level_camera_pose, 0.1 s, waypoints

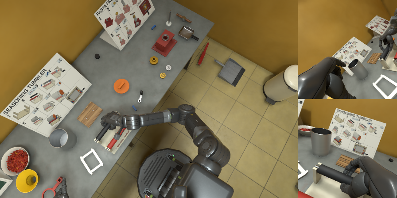R -242 1134 178, -34 91 -23, -81 -15 57, 24, tips 16 28 125, 23 66 126, 6 67 125, -10 43 56, -22 42 51. L -367 983 -139, -17 89 42, 34 46 -82, 72, tips 15 12 123, 15 -105 124, 6 -44 75, -10 -40 66, -21 -39 60. Base. Camera 1225, -1 96 29, 100 1 0
R439784294466591477419485557024t500500500i500500500m500500500r500500500l500500500 L408746215483589542534546418072t500500500i500500500m500500500r500500500l500500500 B500500500

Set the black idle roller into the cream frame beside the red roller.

R439784294466591477419485557023r500499500 Li500500501l501500500
